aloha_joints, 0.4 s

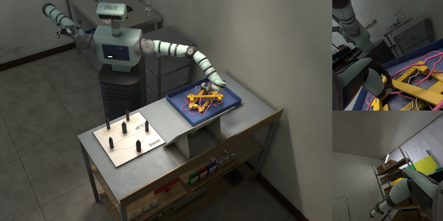R joints 25 133 24 140 -164 66 -23, 406 -178 1411, 80 60 -6, 54 -67 51, 81, tips 13 -10 103, 18 89 104, 3 90 105. L joints 47 98 -85 51 -104 145 -35, 192 649 937, -29 -3 -96, 43 89 -16, 0, tips 14 -31 91, 16 -43 92, 5 -38 53. Torso joints 250. Base. Camera 1881 590 2349, -71 -9 -69, -14 99 2
[0.824, 1.707, -1.485, 0.896, -1.822, 2.533, -0.609, 0.00, 0.014, -0.031, 0.091, 0.016, -0.043, 0.092, 0.005, -0.038, 0.053, 0.444, 2.322, 0.419, 2.447, -2.856, 1.153, -0.410, 1.00, 0.013, -0.010, 0.103, 0.018, 0.089, 0.104, 0.003, 0.090, 0.105, 0.250, 0.000, 0.000, 0.000]

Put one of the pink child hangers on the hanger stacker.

[0.877, 1.748, -1.505, 0.923, -1.895, 2.618, -0.664, 0.00, 0.016, -0.038, 0.087, 0.017, -0.037, 0.088, 0.005, -0.037, 0.054, 0.443, 2.323, 0.420, 2.446, -2.856, 1.152, -0.409, 1.00, 0.013, -0.010, 0.103, 0.018, 0.089, 0.104, 0.003, 0.090, 0.105, 0.250, 0.000, 0.000, 0.000]
